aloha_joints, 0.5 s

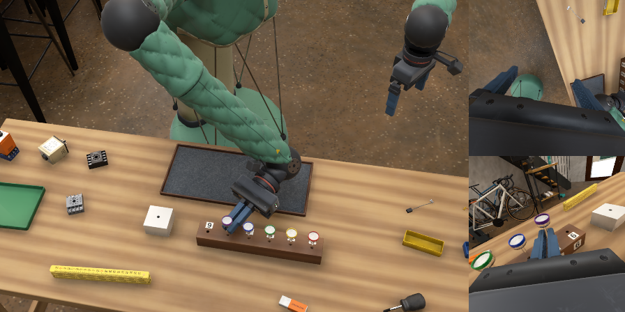R joints -51 138 14 111 54 -101 -31, 706 -625 69, 8 -97 -22, -100 -8 0, 5. L joints 101 11 -86 79 99 -98 69, 822 -144 234, 0 0 -100, 0 -100 0, 110. Torso joints 523. Camera 1232 -1063 1165, -47 42 -77, 69 72 -3
[1.763, 0.188, -1.505, 1.374, 1.729, -1.702, 1.203, 1.00, -0.883, 2.406, 0.237, 1.936, 0.951, -1.756, -0.541, 0.05, 0.523]

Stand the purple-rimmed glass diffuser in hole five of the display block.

[1.763, 0.189, -1.505, 1.374, 1.729, -1.702, 1.203, 1.00, -0.895, 2.407, 0.238, 1.933, 0.949, -1.754, -0.533, 0.06, 0.523]
